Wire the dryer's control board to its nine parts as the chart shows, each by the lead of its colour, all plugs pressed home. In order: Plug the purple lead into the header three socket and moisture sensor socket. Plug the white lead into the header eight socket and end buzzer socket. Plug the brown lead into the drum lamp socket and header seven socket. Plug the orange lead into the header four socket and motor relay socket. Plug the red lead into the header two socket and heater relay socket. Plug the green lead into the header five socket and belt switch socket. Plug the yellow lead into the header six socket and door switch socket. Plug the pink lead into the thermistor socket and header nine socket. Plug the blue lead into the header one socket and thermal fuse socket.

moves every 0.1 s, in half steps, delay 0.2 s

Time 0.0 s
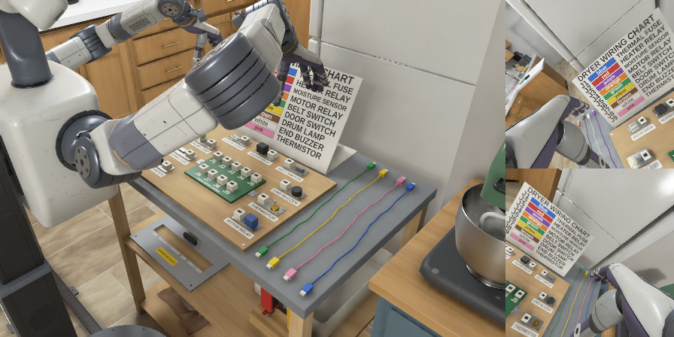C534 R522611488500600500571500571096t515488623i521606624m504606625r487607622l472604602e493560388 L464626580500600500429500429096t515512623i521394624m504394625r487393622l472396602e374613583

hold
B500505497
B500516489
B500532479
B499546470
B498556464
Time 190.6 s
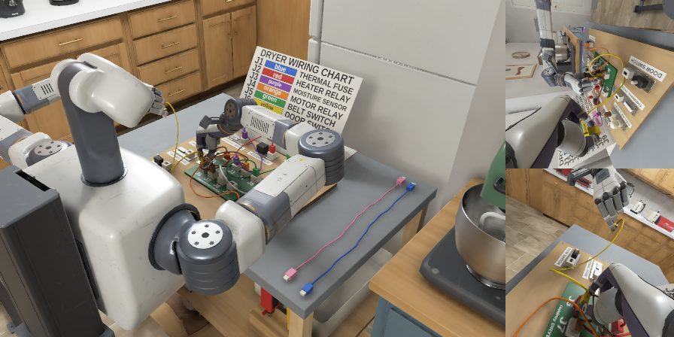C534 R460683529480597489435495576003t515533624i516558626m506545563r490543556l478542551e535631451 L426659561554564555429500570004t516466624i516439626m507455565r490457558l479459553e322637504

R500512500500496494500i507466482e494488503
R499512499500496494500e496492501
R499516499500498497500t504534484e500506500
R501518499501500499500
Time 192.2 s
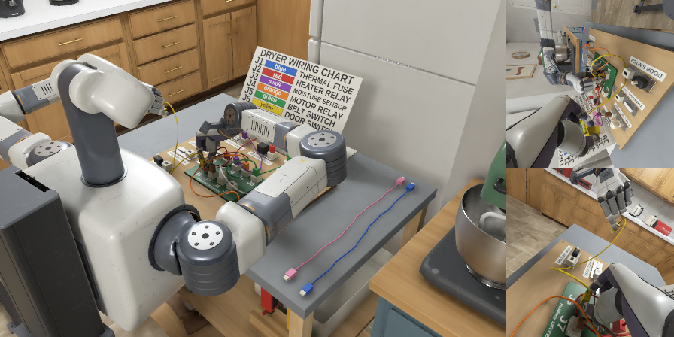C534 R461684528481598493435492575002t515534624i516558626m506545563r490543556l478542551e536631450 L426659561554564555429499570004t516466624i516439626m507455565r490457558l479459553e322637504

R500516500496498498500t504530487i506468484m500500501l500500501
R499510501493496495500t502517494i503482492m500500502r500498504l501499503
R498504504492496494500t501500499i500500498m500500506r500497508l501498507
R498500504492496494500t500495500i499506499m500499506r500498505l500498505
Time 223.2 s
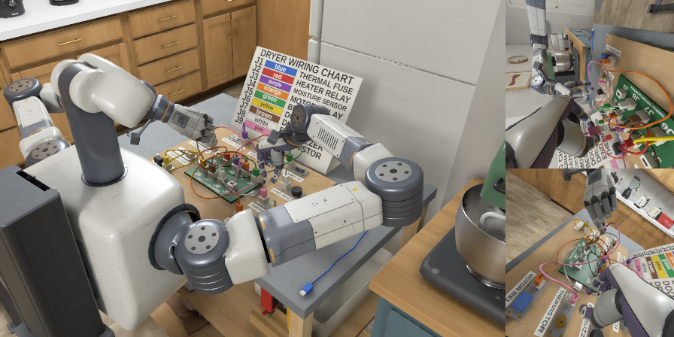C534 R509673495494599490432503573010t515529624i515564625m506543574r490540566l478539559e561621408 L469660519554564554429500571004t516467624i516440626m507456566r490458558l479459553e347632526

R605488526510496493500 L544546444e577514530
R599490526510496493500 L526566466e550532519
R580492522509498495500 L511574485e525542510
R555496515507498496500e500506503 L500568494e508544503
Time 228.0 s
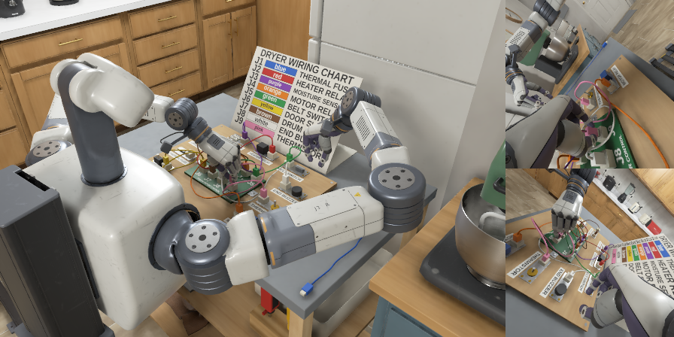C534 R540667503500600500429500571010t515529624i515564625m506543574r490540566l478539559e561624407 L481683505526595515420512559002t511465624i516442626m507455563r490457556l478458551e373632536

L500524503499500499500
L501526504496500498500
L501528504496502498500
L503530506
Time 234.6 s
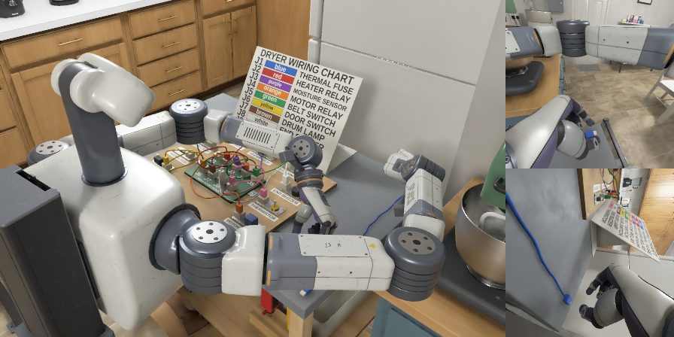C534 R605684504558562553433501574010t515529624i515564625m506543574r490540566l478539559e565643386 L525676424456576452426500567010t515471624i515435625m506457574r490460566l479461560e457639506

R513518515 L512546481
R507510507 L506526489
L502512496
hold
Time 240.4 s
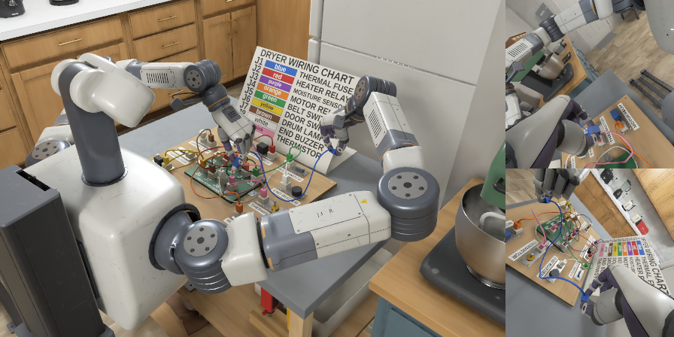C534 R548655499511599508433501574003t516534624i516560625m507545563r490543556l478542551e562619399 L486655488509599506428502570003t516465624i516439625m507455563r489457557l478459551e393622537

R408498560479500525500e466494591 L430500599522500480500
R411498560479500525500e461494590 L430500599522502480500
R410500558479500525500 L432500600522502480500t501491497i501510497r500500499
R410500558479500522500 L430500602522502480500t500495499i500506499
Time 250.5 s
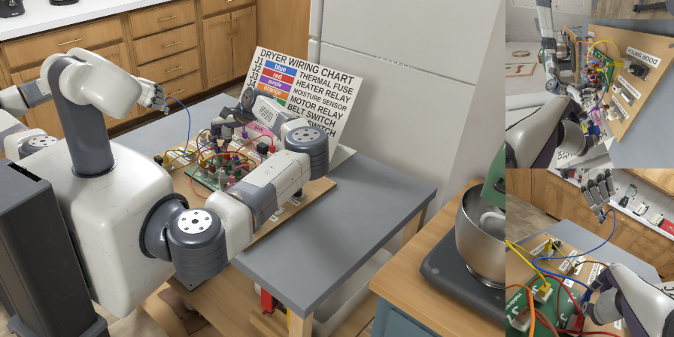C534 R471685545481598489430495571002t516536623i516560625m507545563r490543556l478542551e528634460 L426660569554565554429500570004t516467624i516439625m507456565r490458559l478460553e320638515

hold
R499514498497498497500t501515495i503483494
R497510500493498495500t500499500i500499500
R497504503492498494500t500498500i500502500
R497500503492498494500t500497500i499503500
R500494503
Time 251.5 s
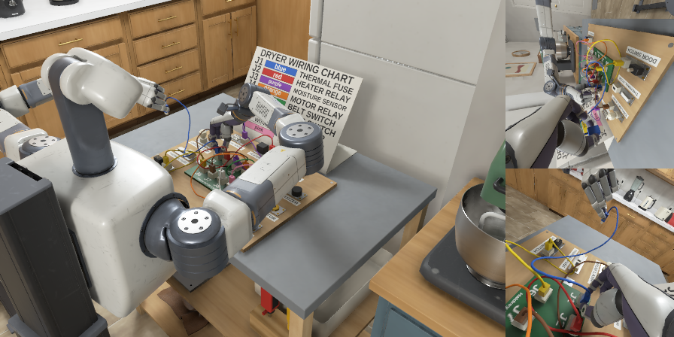C534 R470684546486598484429501570007t516532624i516563625m507545563r490543556l478542551e525633462 L426660569554565554429500570004t516467624i516439625m507456565r490458559l478460553e320638516

R500492500
R501482502
R504464505
R508452506e494470500 L502500499
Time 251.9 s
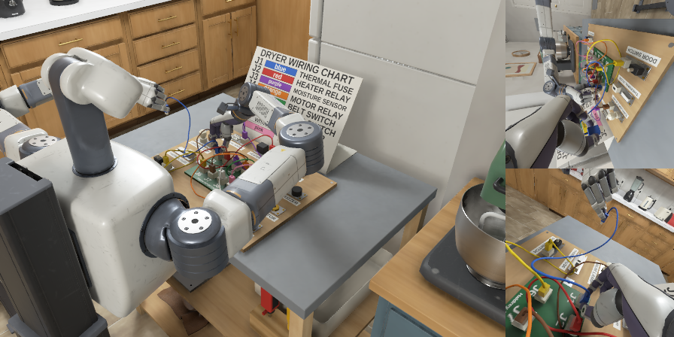C534 R470683546486598484429501570007t516532624i516562625m507545563r490543556l478542551e525632462 L426660569554565554429500570004t516466624i515439625m507456565r490458559l478460553e320638516

R516442507502498499500 L505500493
R529444506505498496500t499498500i499501500m500499505r500498503l500500503 L514500483
R552456508508500493500i499502500m500499504r500499503l500499503 L532502464
R577470507509502492500m500499508r500498507l501498506 L549506447
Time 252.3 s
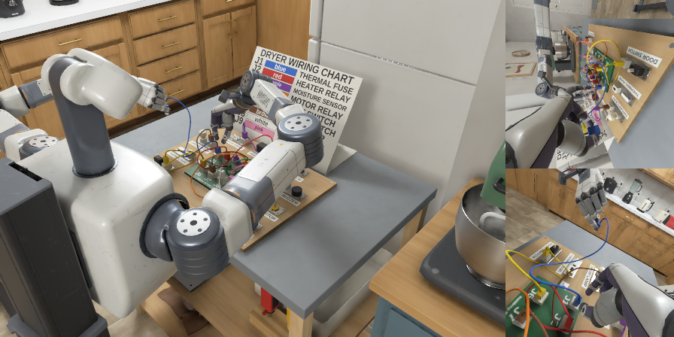C534 R473674547486598485428501570007t516532624i516562625m507545563r490543556l478542551e524628462 L427660569554565554429500570004t516466624i515439625m507456565r490458559l478460553e320638516

R597482509512500490500m500500505r500500504l501498505 L563510432
R607490508514500488500t500499501r500500504l500500503e529492472 L568514426
R603494506512500487500m500500502r500500502l500500502 L560528432
R595494506512500487500m500500502r500500502 L547544447
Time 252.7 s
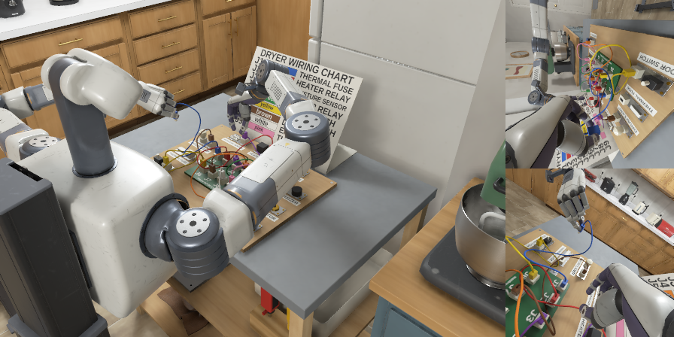C534 R488668549492599492429500570009t515530624i515565625m507544570r490541563l479539557e528625459 L436662558554565554429500570004t516466624i515439625m507456565r490458559l478460553e321638517

R568496505511500491500 L526562469
R545498503508500493500m499500502r500499501l500500501 L514572485
R523500502r500499501 L503566495
Rm500500502 L500554497
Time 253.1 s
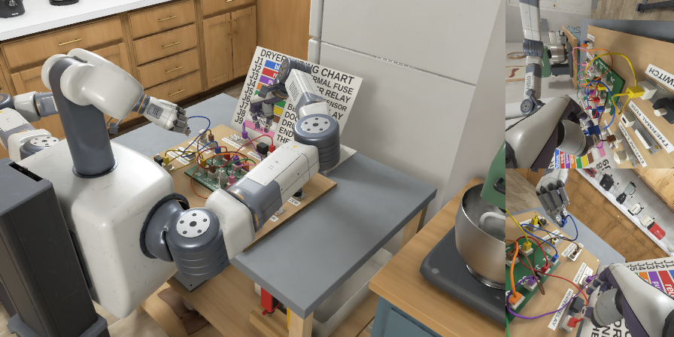C534 R505667550499600500429499570010t515529625i515565625m507544572r490541565l479539559e532625455 L445671549553565554429500570004t516466624i515439625m507456565r490458559l478460553e325640520

Rm500500501 L498536501
L500522500
L500510500
hold
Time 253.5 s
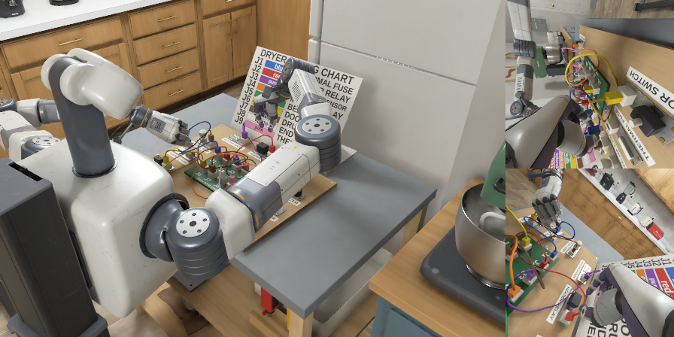C534 R507667550500600500429500570010t515529625i515565625m506544574r490540566l478540559e533625454 L445680549554565554429500570004t516466624i515439625m507456565r490458559l478460553e325642520

hold
hold
hold
L501502502502502499500
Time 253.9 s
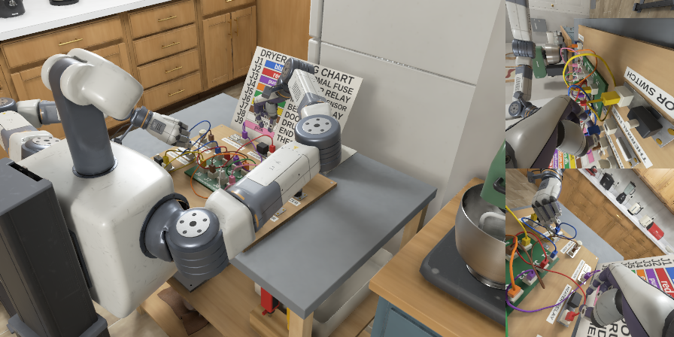C534 R507667550500600500429500570010t515529625i515565625m506544574r490540566l478540559e533625454 L445681549554565554429500570004t516466624i515439625m507456565r490458559l478460553e325643520

L503506500503502497500
L503510500
L502510499
L500508500499500498500
L500506500497500500500
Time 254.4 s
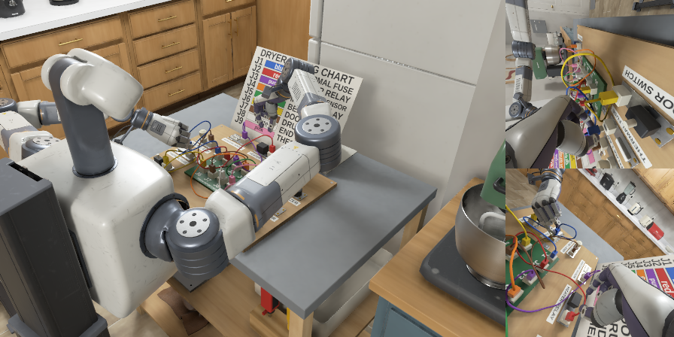C534 R507667550500600500429500570010t515529625i515565625m506544574r490540566l478540559e533625455 L445682549555563554430500571004t516466624i515439625m507456565r490458559l478460553e325643520

L500504503489500509500
L503500503479500518500e524496522
L504498505472498526500
L505498506469498529500
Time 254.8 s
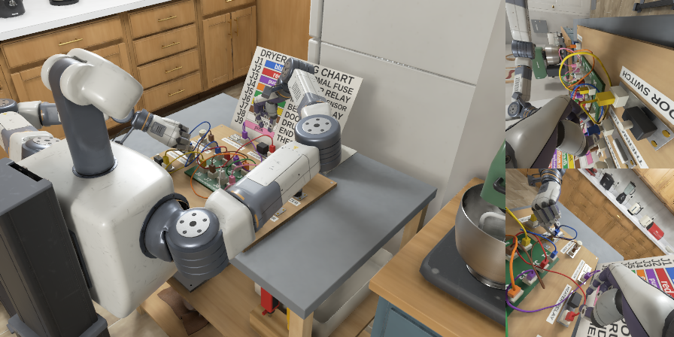C534 R507667550500600500429500570010t515529625i515565625m506544574r490540566l478540559e533625455 L445683549554565553430501571004t516466624i515439625m507456565r490458559l478460553e325643521

L505498506469498529500
L505498506471498528500
L505498503472498529500
L505498503472500529500
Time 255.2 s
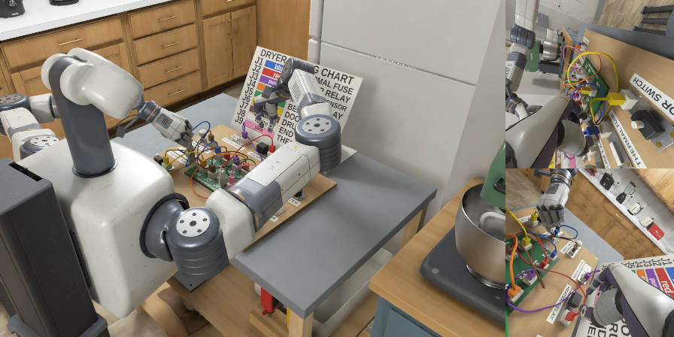C534 R507667550500600500429500570010t515529625i515565625m506544574r490540566l478540559e533625454 L445683549540583539429502570004t515466624i515439625m507456565r490458559l478460553e333643527

L507498505471500528500e553490531
L505498506474498525500
L503498503483498517500
L500500500492500509500
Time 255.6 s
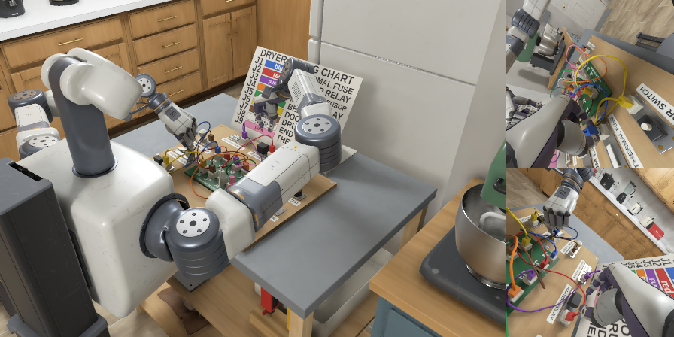C534 R507667550500600500429500570010t515529625i515565625m506544574r490540566l478540559e533625455 L446683549523595522428502569004t515466624i515439625m507456565r490458559l478460553e343642533

hold
hold
hold
hold
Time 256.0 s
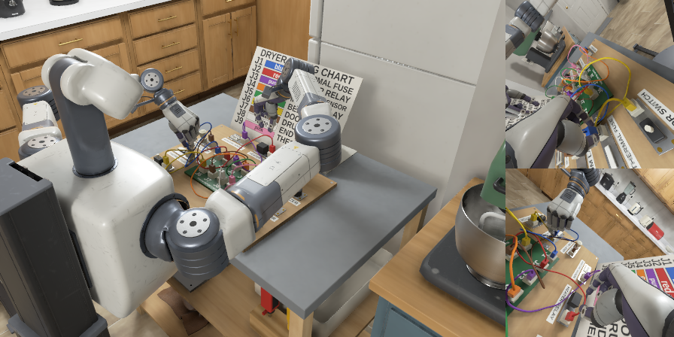C534 R507667550500600500429500570010t515529625i515565625m506544574r490540566l478540559e533625454 L446683549515598514428501569004t515466624i515439625m507456565r490458559l478460553e347641535

hold
hold
hold
hold
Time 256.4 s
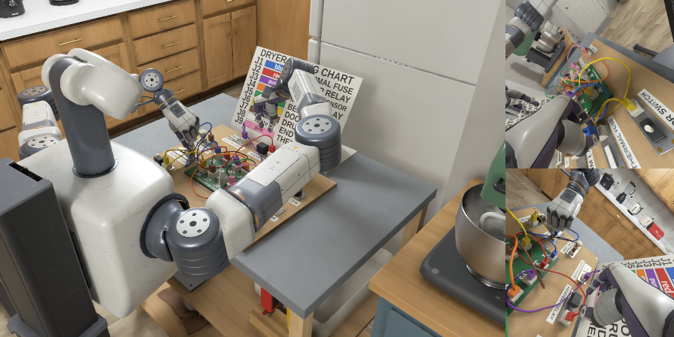C534 R507667550500600500429500570010t515529625i515565625m506544574r490540566l478540559e533625455 L446683549515598514428501569004t515466624i515439625m507456565r490458559l478460553e347641535

hold
Lt500493498i501506499
L500502500500502500500t500492497i501507498r500499499l500499499
L500504503i501508498m500499499r500499498
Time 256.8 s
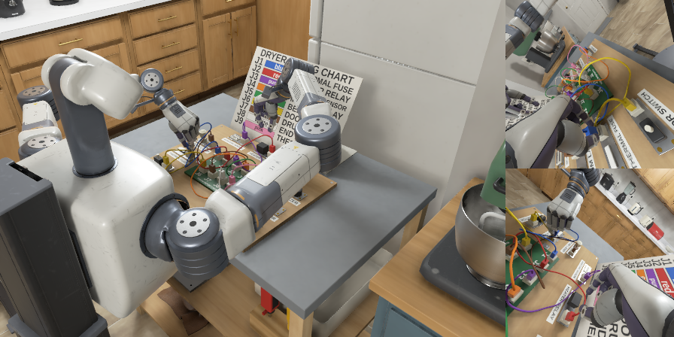C534 R507667550500600500429500570010t515529625i515565625m506544574r490540566l478540559e533625455 L446683549515598514428501569004t515466624i515439625m507456565r490458559l478460553e347641535

L500506503500502500500t501492498m500499498l500499498
L500508500499502498500r500500498
L502508499
L500508500t501490497i502510497m500500499
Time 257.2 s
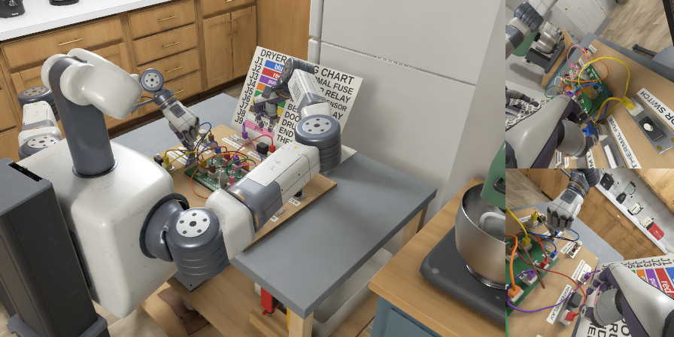C534 R507667550500600500429500570010t515529625i515565625m506544574r490540566l478540559e533625455 L446684549516598514428501570003t515465624i515439625m507455564r490457558l478459552e347641535

L500508503t501488496i502511496r500499499
Lt501486496i502513496
Lt501485495i502515495
Lt502483494i503517494
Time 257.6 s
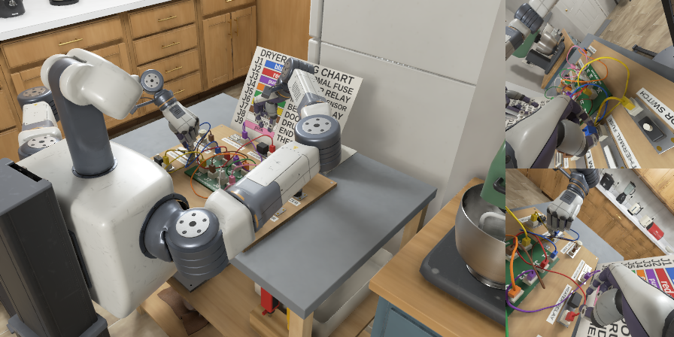C534 R507667550500600500429500570010t515529625i515565625m506544574r490540566l478540559e533625455 L446684549517598514429502570003t515465624i516439625m507455563r490457556l478458551e347642535

Lt502483494
hold
L501506502499500498500
L498502501499500496500
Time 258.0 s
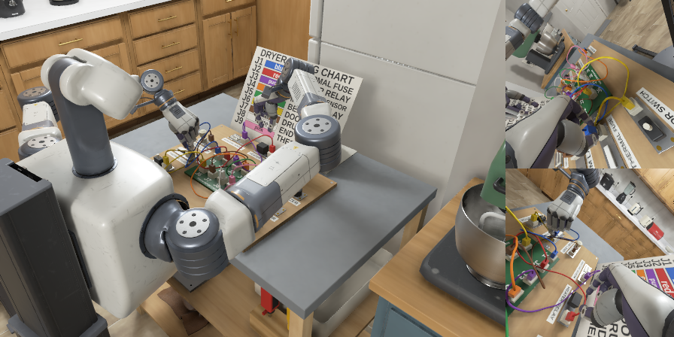C534 R507667550500600500429500570010t515529625i515565625m506544574r490540566l478540559e533625454 L446684549517598513429502570002t515464624i516439625m507455563r490457556l478458551e347642535

L498500501498500494500
L500500500
L502502499499498498500
L503502497500492500500t501488496i501512496
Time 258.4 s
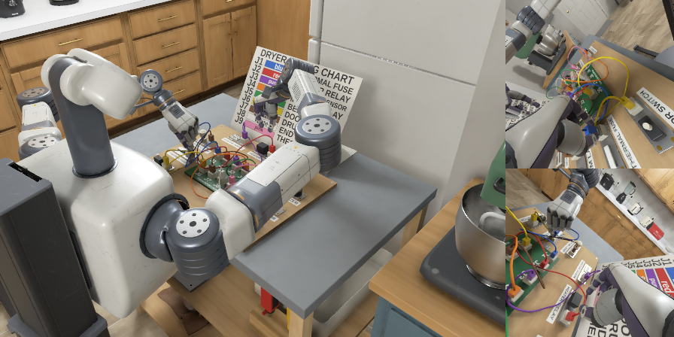C534 R507667550500600500429500570010t515529625i515565625m506544574r490540566l478540559e533625454 L446684549519597513429504570002t515464624i516439625m507455563r490457556l478458551e346642535

L502502499500490500500t502490497i501510497
L497502503t501488496i501512496
L497504505499504498500t502486495i502514495
L497504505499516498500t502484495i502516495
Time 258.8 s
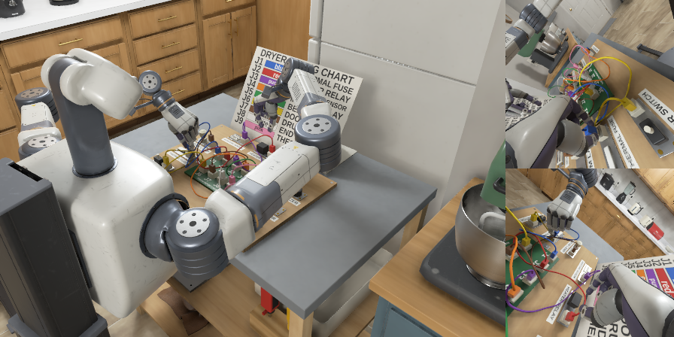C534 R507667550500600500429500570010t515529625i515565625m506544574r490540566l478540559e533625455 L446684549519597513426505567003t515465624i516439625m507455563r490457556l478458551e345642534

L500504503500520500500t502483494i503518494
L502506499500514500500
L503508497500502500500t502483494
L502508499497492500500i503518493
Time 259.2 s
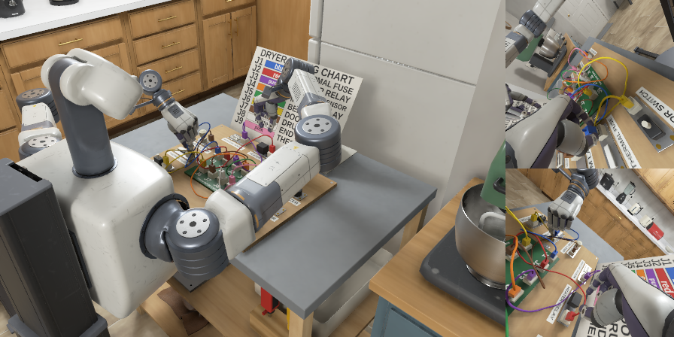C534 R507667550500600500429500570010t515529625i515565625m506544574r490540566l478540559e533625454 L445684550520597511431506572002t515464624i515439625m507455563r490457556l478458551e346643535

L501508502497490500500
L500508503
hold
hold
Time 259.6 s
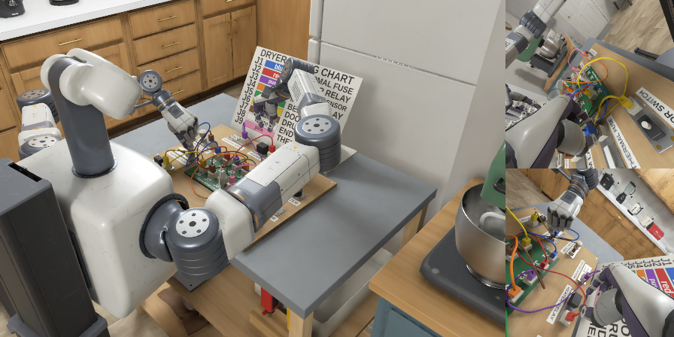C534 R507667550500600500429500570010t515529625i515565625m506544574r490540566l478540559e533625455 L446684549521597511430507571002t515465624i516439625m507455563r490457556l478458551e346643535

L500508500502500499500t503479492i504521492
Lt504470486i506530485
L500508500504500499500t504469485i506531484
L500510500t504469485
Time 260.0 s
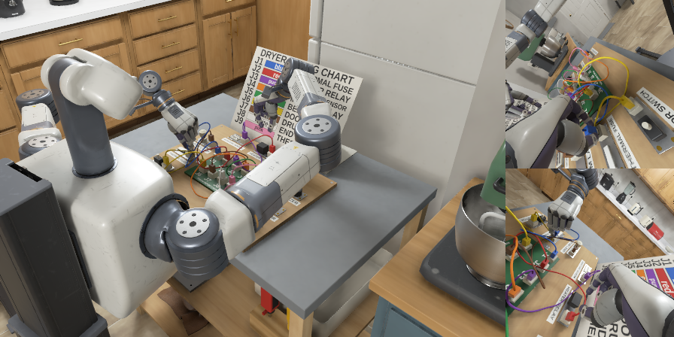C534 R507667550500600500429500570010t515529625i515565625m506544574r490540566l478540559e533625454 L446684549521597511429507570002t515464624i516439625m507455563r490457556l478458551e346643535

L501512502500498497500
L500516503
L501518504497500497500
L501520504
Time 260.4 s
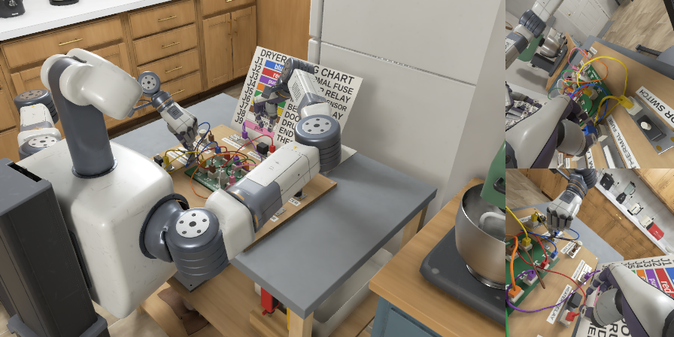C534 R507667550500600501429500570010t515529625i515565625m506544574r490540566l478540559e533625455 L446685549522597513429507570001t514464624i516440625m507455563r490457556l478458551e345643534

L501522504496500498500
L503524503
L503524503497496500500
L504516505497494500500
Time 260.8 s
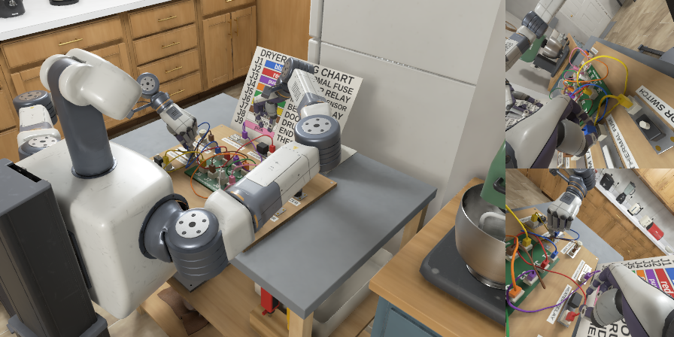C534 R507667550500600501429500570010t515529625i515565625m506544574r490540566l478540559e533625455 L445685549525596512429509570001t514463623i516439625m507455563r490457556l478458551e344644534

L504516505498500501500
L504516505500510500500
L504516505500512500500
hold
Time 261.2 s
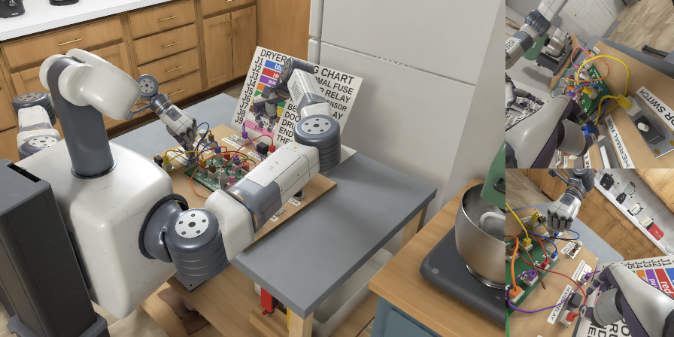C534 R506667550500600501429500570010t515529625i515565625m506544574r490540566l478540559e533625455 L445686549525596511428511568001t514464623i516440625m507455563r490457556l478458551e344644533

hold
hold
L504512502502498506500t504472488i506529487m500500501r500500501
L506508500505496509500t502486495i503517494m500502503r500500503l501501503
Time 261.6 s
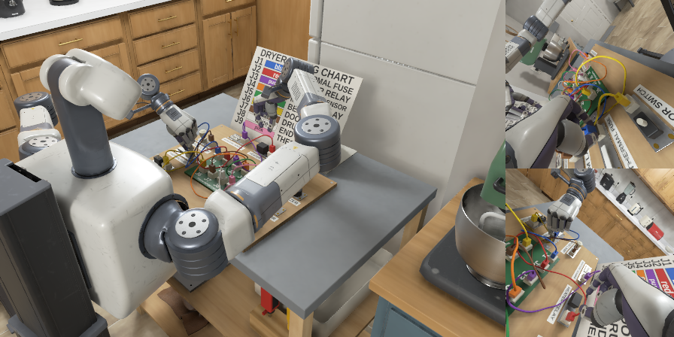C534 R506667550500600501429500570010t515529625i515565625m506544574r490540566l478540559e533625455 L445686549526596510431511572001t515463623i516439625m507455563r490457556l478458551e344645534

L504504499505494512500t501502500i501502499m500500506r500504506l501502507
L504500499506494510500t500507501i499496500m500501507r500503508l500502505e507482505
L502500499504496507500t500507501i499495501r500502507
Lt500506501i499495501r500500505l500500502
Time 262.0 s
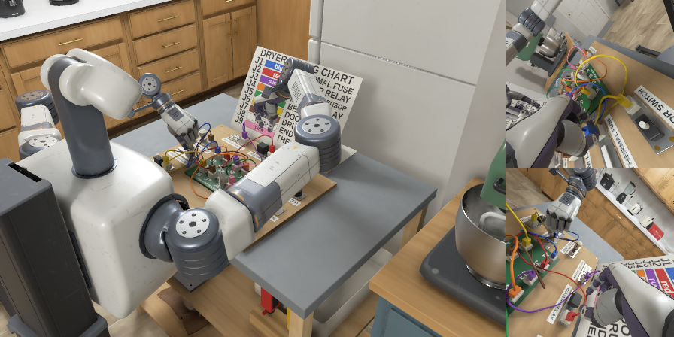C534 R507667550500600500429500570010t515529625i515565625m506544574r490540566l478540559e533625454 L446686549520597513429505570003t515466624i516439625m507456567r490459560l479460556e345644534

Lt500502500i500498500m499500503r500500504
Li500500499
Li500501500l501500501
Lm500500503
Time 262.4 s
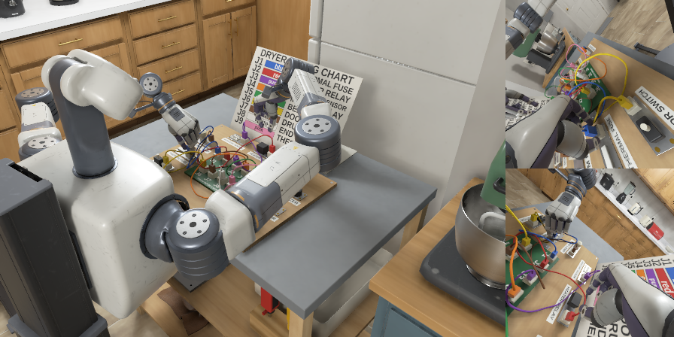C534 R507667550500600500429500570010t515529625i515565625m506544574r490540566l478540559e533625454 L446686549518597515428503569011t515472625i515434625m506457572r490460567l478461558e345642535

Lm500499503
R500498494t500489500i500512500 L500498500t500513500i500488500m500499503r500499500l500500501
R504496483500502500500t500484500i500516500 L500494500t500515500i500485500r500499499
R510488462500504500500 L499484498t500513500
R517480437500508500500e552476437 L496472495r500500499
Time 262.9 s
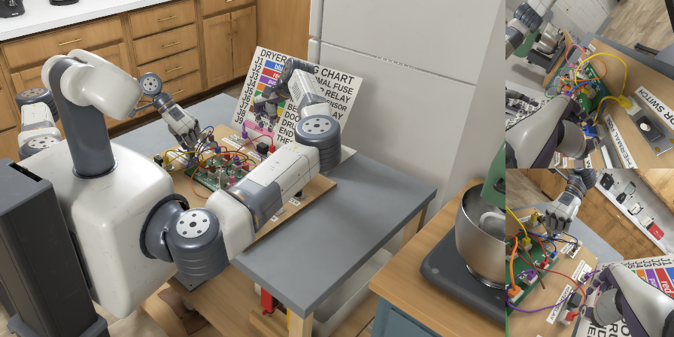C534 R507667550500600500429500570013t515527625i515567625m506544574r490540566l478540559e533625454 L446686549518597515428503569014t515474624i515433626m506456574r490460568l479461559e345642535

R523472417500508500500e560468417 L495458494
R526468401500510500500e561468405 L492448491m500500499r500501499
R528468394498510501500e558474395 L489444491498496501500
R529468393498512501500e551480393 L485442489497492503500r500500499
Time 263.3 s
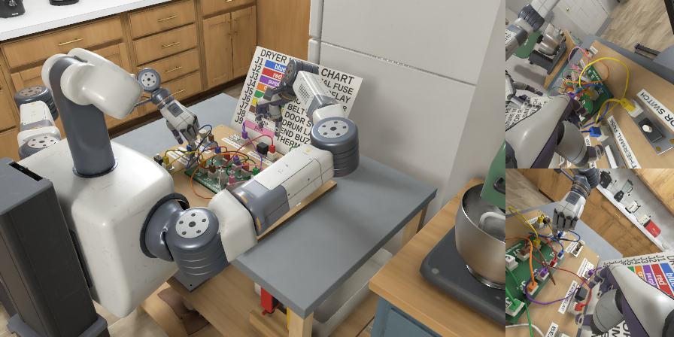C534 R510664539501600501432500573034t515513625i515580625m506544574r490540566l478540559e542621443 L445681549518597515428503569033t515486624i515420626m506456576r490459567l479461560e345640534

R529466393498512501500e542480393 L480442486495486504500
R528466394500510500500e534484392 L473444481494480505500
R526464393500510500500e528490391 L468444478491472505500
R528466391498510501500e521494392 L465444475491470505500
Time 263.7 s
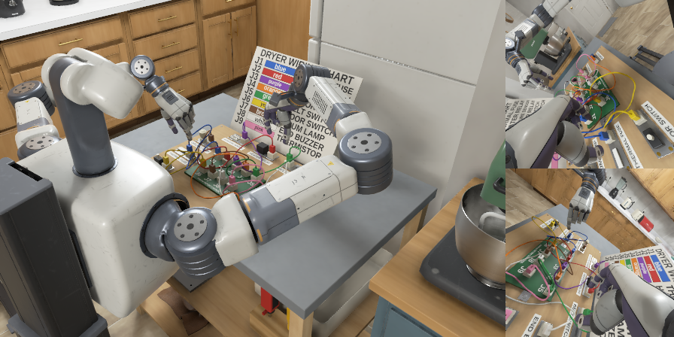C534 R515658519500600501438500578034t515513625i515581625m506544574r490540566l478540559e552616423 L442670546516598514425503566034t515487624i515420626m506456575r490460566l479461560e342637533

R528466391498512501500 L465444475490468506500
R528468394498512501500 L465444478491468508500
R528468394497512500500 L465444478490468506500
R529466396497510500500 L464444476490470506500
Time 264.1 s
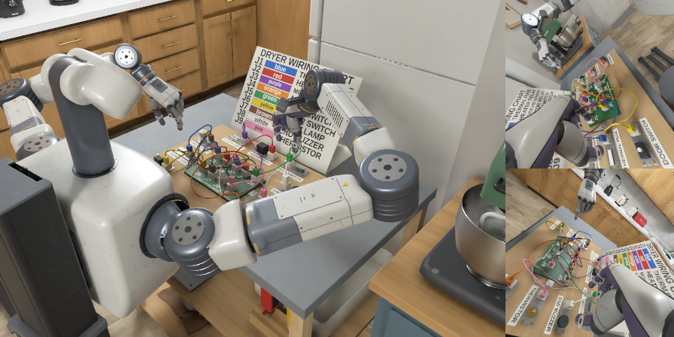C534 R520651498500600501444499583034t515513625i515581625m506544574r490540566l478540559e556615401 L435659542510599511413504550034t515487624i515420626m506456575r490460566l479461560e336633529

R528466394497510500500 L464446476490470506500
R528466394498510501500 L464446476491468508500
R529468399500510500500 L468450478492470507500
R527470406500510500500 L472454479493474504500
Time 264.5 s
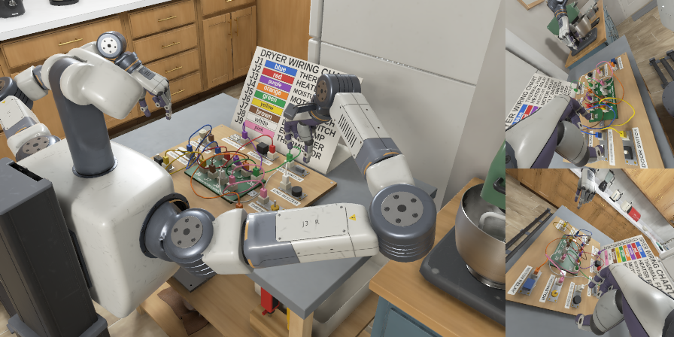C534 R526645477500600501450500587034t515513625i515581625m506544574r490540566l478540559e557618381 L428648537504600506405502530034t515487624i515420626m506456575r490460566l479461560e331631525

R521474424497508500500 L477464486493480504500
R514482446497506500500 L484476490495486504500
R509488471 L492488497
R505496488 L497496500498498501500
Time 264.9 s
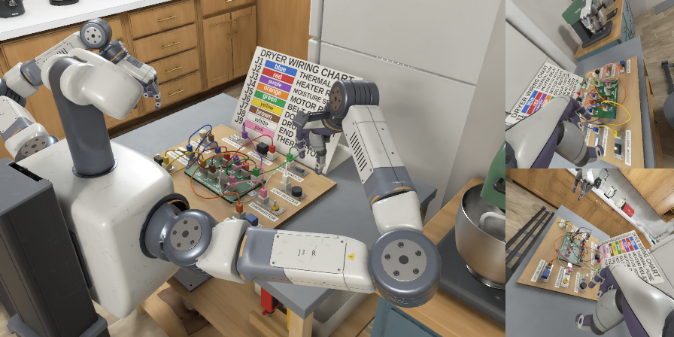C534 R530639459500600501456499590034t515513625i515581625m506544574r490540566l478540559e554624364 L422639533501600502401501512034t515487624i515420626m506456575r490460566l479461560e328630523

hold
hold
hold
hold
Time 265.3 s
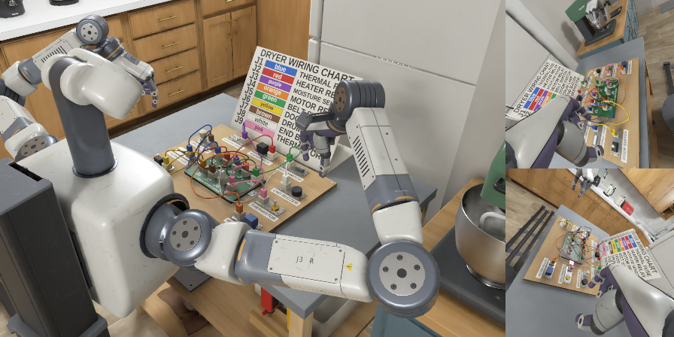C534 R532638455501600500457500590034t515513625i515581625m506544574r490540566l478540559e553625362 L421637532499600500400499509034t515487624i515420626m506456575r490460566l479461560e328629523

hold
hold
hold
hold
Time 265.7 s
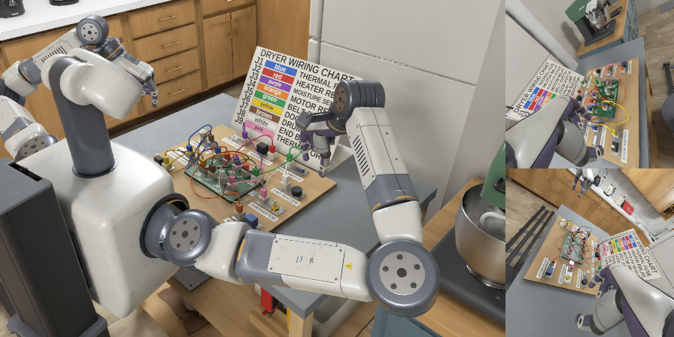C534 R532638455501600500457500590034t515513625i515581625m506544574r490540566l478540559e553625362 L421638532499600500400499509034t515487624i515420626m506456575r490460566l479461560e328629523

hold
hold
hold
hold
